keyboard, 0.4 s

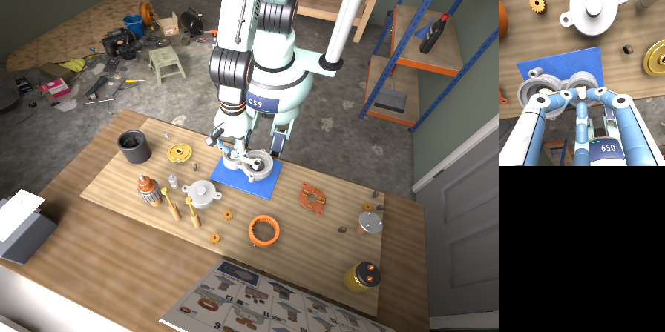R -23 535 428, -1 100 -3, -47 2 88, 16, tips 0 -16 147, 14 8 147, -14 8 147. Base. Camera 1438, 3 82 57, 100 -4 0

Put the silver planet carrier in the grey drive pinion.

> d24 r11 s14 q2 z46 thumb 0 -24 0 index 21 12 0 middle -22 12 0
